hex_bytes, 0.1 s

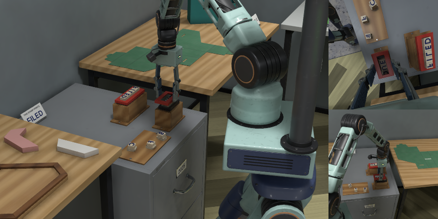R 12 859 1787, 1 100 0, -89 1 45, 52. Base. Camera 1694, 0 46 89, 100 0 0

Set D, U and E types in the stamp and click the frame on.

7A680E81D8917EE7FCAE2800800800
